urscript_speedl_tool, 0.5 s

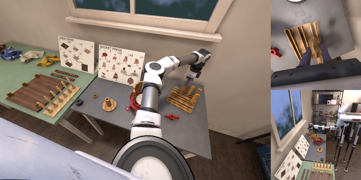R 392 549 530, 0 100 1, 59 0 81, 30. Base. Camera 693, 0 77 64, 100 0 0

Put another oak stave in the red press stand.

speedl(in_tool([-0.002, -0.001, 0.031, 0.00, 0.00, 0.00]), a=5)
rq_move(185)
set_base([0.000, 0.000, 0.000])
